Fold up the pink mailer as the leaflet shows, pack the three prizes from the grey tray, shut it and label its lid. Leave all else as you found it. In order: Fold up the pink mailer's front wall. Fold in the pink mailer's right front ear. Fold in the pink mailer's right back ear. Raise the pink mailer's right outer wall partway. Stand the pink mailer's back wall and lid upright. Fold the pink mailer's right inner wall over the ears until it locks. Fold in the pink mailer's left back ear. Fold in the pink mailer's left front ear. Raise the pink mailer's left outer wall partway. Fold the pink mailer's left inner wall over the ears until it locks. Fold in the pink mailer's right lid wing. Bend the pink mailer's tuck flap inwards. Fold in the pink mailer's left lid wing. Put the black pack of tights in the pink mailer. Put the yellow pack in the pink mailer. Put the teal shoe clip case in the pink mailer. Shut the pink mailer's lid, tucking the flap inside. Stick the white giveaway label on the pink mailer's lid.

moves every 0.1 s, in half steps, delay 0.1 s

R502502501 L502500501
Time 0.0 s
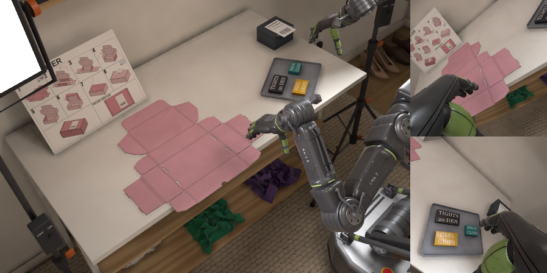C546 R584747593500600501431500573096t515488623i521606624m504606625r487607622l472604602e658711623 L527763496500600500569501427096t515512623i521394624m504394625r487393622l472396602e568766428

B500502500
B500505500
B500511499
B501517498
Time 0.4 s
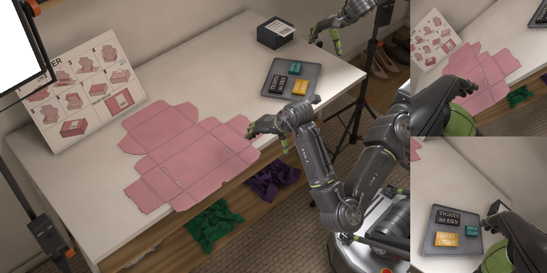C546 R583747592500600501431500573096t515488623i521606624m504606625r487607622l472604602e658711622 L526762495500600500569501427096t515512623i521394624m504394625r487393622l472396602e568765427

B501523498
B501528498
B501532498
B501536497
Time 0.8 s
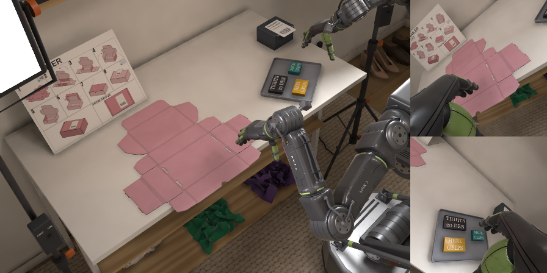C546 R575747585500600501432500573096t515488623i521606624m504606625r487607622l472604602e651711616 L518762489500600500568501427096t515512623i521394624m504394625r487393622l472396602e560765422

B501541497
B501546496
B501549496
B502552496
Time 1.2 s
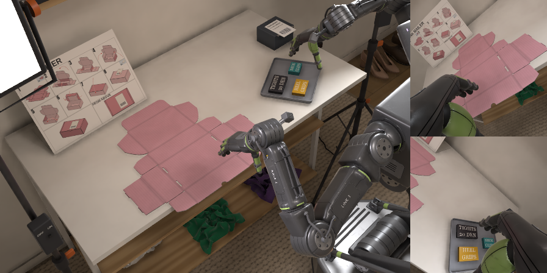C546 R562747573500600501432500574096t515488623i521606624m504606625r487607622l472604602e639711604 L504762478500600500567501426096t515512623i521394624m504394625r487393622l472396602e546765411

L502502501 B502555496
B502558495
B502559495
B502561495
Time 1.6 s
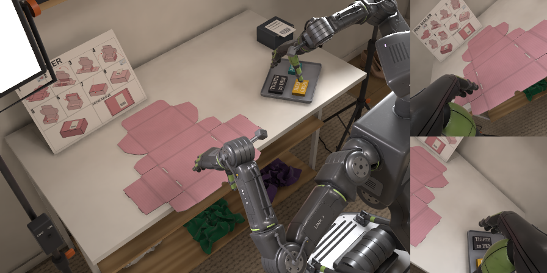C546 R544747558500600501433500575096t515488623i521606624m504606625r487607622l472604602e622711588 L484762463500600500566501425096t515512623i521394624m504394625r487393622l472396602e526766396

B501562495
B501562495
B502562495
B502562495
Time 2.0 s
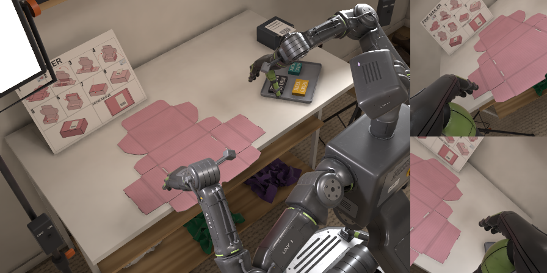C546 R524747541500600501435499576096t515488623i521606624m504606625r487607622l472604602e603711571 L463763447500600501565501424096t515512623i521394624m504394625r487393622l472396602e504766380

B502561495
B502560496
B502558496
B502555496
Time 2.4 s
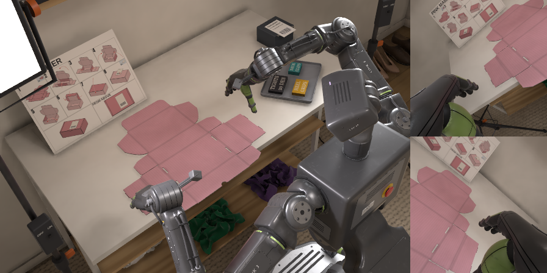C546 R504747526500600501436500577096t515488623i521606624m504606625r487607622l472604602e583711554 L442763432500600501564501423096t515512623i521394624m504394625r487393622l472396602e482766364

B502552495
B502548496
B501545496
B501541497
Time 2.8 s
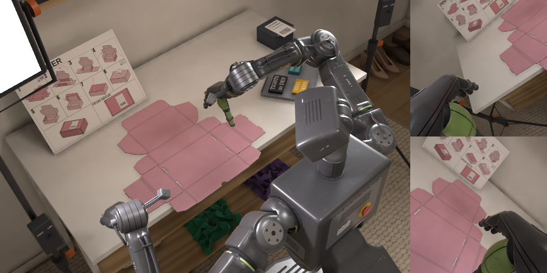C546 R488747513501600501437500577096t515488623i521606624m504606625r487607622l472604602e566711539 L424763420500600501563501422096t515512623i521394624m504394625r487393622l472396602e462765351

B501537497
B501532498
B501527498
B500522498
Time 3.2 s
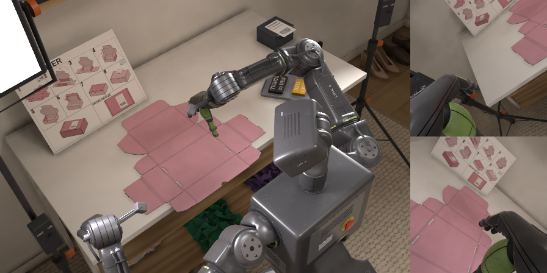C546 R476747504501600501437500578096t515488623i521606624m504606625r487607622l472604602e554711529 L411763412500600501562501422096t515512623i521394624m504394625r487393622l472396602e448765342

B500516499
B500511499
B500506500
hold
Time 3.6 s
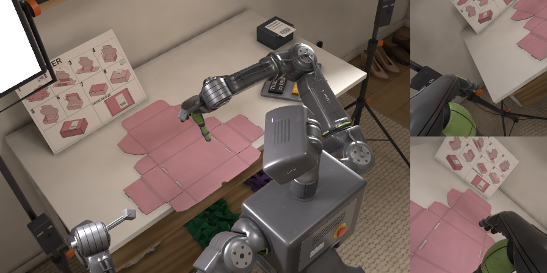C546 R471747500501600501438500578096t515488623i521606624m504606625r487607622l472604602e548711524 L406763409500600501562501422096t515512623i521394624m504394625r487393622l472396602e442765338

hold
hold
hold
hold
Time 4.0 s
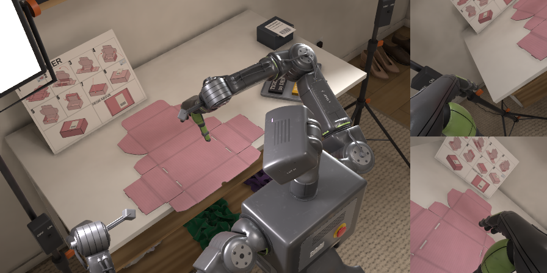C546 R471747500500600501438500578096t515488623i521606624m504606625r487607622l472604602e548711524 L406762408500600500562501422096t515512623i521394624m504394625r487393622l472396602e442765337

R502498501 L502498501
R503488502e500486500 L502488501e500486500
R502476501e500472500 L502474501e500472500
R502464501e500462500 L502462501e500462500
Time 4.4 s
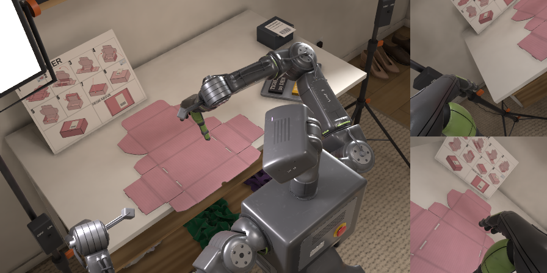C546 R471744500501600501438500578096t515488623i521606624m504606625r487607622l472604602e548710524 L406760408500600501562501422096t515512623i521394624m504394625r487393622l472396602e441764337

R502454501e501458498 L502454501e496456502
R502454501e501458498 L503452502e496456502
R502460501e500460500 L503460502e499460502
R502460501e500460500 L502460501e499460502
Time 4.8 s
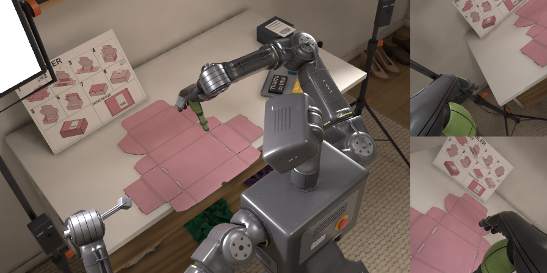C546 R471734500500600501438499578096t515488623i521606624m504606625r487607622l472604602e548701523 L406750408500600501562501422096t515512623i521394624m504394625r487393622l472396602e441755338

R502464501e500460500 L502462501e500460500
R503464500e500462500 L502462501e501460498
R502462501e500462500 L502462501e500462500
R502462501e500462500 L502462501e499462502
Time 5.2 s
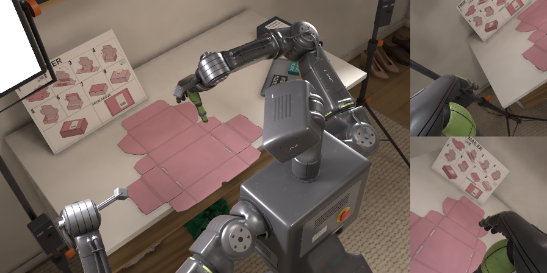C546 R471726500500600501438500578096t515488623i521606624m504606625r487607622l472604602e548692523 L406741408500600501562501422096t515512623i521394624m504394625r487393622l472396602e441746338

R502464501e500462500 L502464501e500462500
R502468501e500462500 L502466501e501464498
R502468501e502462501 L502466501e501464498
R504464501e502462501 L502462501e500462500
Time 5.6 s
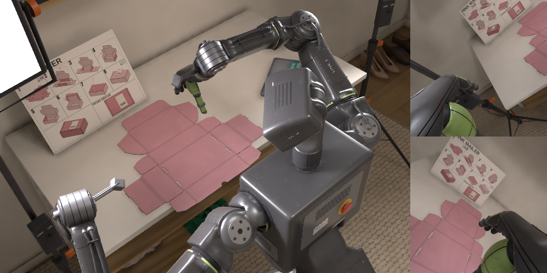C546 R471717500501600501438500578096t515488623i521606624m504606625r487607622l472604602e548684523 L406733408500600500562501422096t515512623i521394624m504394625r487393622l472396602e441738338

R504464501e500462503 L503464500e501462498
R502474501e499464504 L504472501e506466495
R502486501e500478503 L503486502e508478496
L502498501
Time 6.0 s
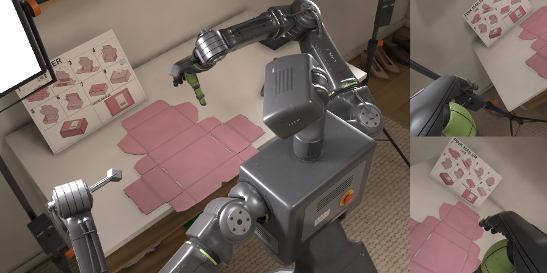C546 R471710500500600501437500578096t515488623i521606624m504606625r487607622l472604602e548676524 L406726408500600501562501422096t515512623i521394624m504394625r487393622l472396602e441730337

hold
hold
hold
hold
R510534547482508514500t500511501i500489501m500488500r500488500l500491504
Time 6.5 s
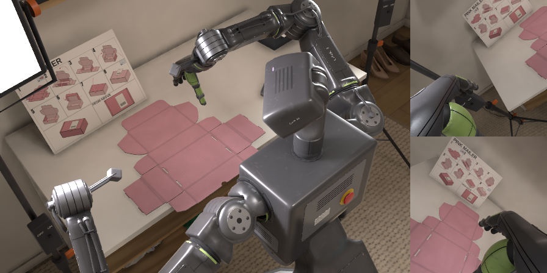C546 R471710500501600501438500578096t515488623i521606624m504606625r487607622l472604602e548675524 L406726408500600500562501422096t515512623i521394624m504394625r487393622l472396602e442729337

R519568591464516525500
R527582615457520531500t500513501i500487500m500488500r500489500l500493503
R525580611457520531500t500505501i500499500m500499500r500495500l500496502
R523582604457518531500t500518501i500492501m500496500r500495500l501496502e603598542
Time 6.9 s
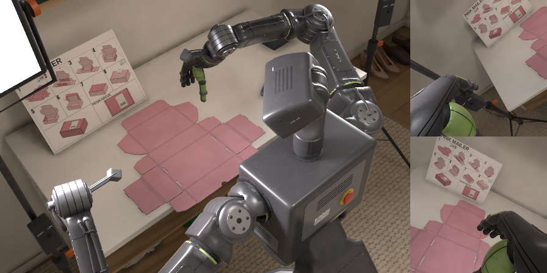C546 R473722515484597480445508583079t515500624i521593625m504594625r488595622l472596606e562690537 L406726409500600500562501422096t515512623i521394624m504394625r487393622l472396602e442729337

R523584604459518532500t500504500i500497500m500499500
R523584604459520532500t501515499i500490500m500494500
R523584604457520531500t500494499i500501499m500497500
R524584602457520531500m500498500
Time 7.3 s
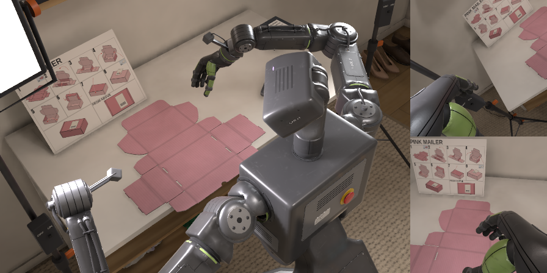C546 R477739536459579455453524585063t515511625i521587626m504591625r488590622l473592608e583711543 L406726408500600501562501422096t515512623i521394624m504394625r487393622l472396602e442729337

R522586601459520532500
R522586601460520530500
R522588601459520529500
R520588597457520531500t500499500
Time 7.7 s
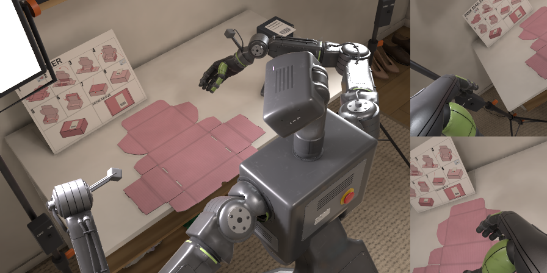C546 R480756558436550442457540581069t515505625i521589625m504589625r488590622l473592608e594728541 L406726408500600501562501422096t515512623i521394624m504394625r487393622l472396602e442729337

R518588593460520530500
R516574579467516525500
R513558560473512520500
R508532533484508511500
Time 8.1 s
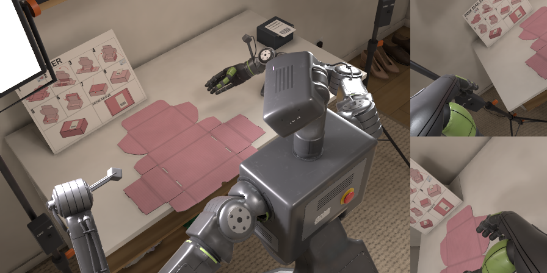C546 R484772579421517441457554572069t515504625i521589625m504589625r488590622l473592608e588745537 L406726409500600500562501422096t515512623i521394624m504394625r487393622l472396602e442729337

R503512510
hold
hold
hold
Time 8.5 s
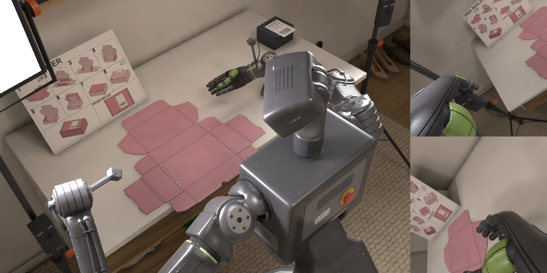C546 R484776583418509443457557570069t515504625i521589625m504589625r488590622l473592608e584749536 L406726409500600500562501422096t515512623i521394624m504394625r487393622l472396602e442729337

hold
hold
R503502500
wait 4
L501504498
L498510499498498499500
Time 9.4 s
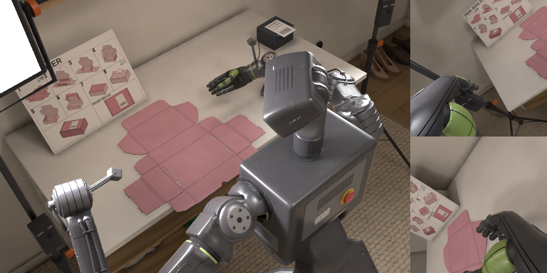C546 R484776583418509443457557570069t515504625i521589625m504589625r488590622l473592608e584749536 L406726409500600500562501422096t515512623i521394624m504394625r487393622l472396602e442729337

L497516498500496497500e500510503
L496522499500494497500e502516501
Re503494502 L496528499498492496500e503516502
L496534499499492494500e503520502
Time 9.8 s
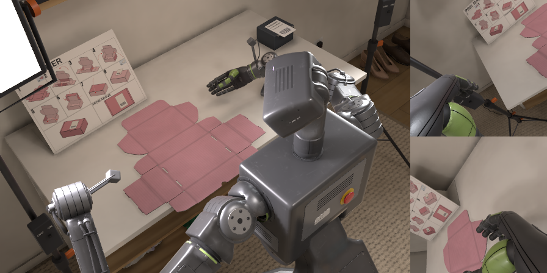C546 R484776583418509443457557570069t515504625i521589625m504589625r488590622l473592608e584749536 L405730408502600500565499424096t515512623i521394624m504394625r487393622l472396602e442731337

L494538501500492493500e505524504
L494546501499492492500e504526505
L495552504498490493500e505528506
L498556509498490493500e505532506
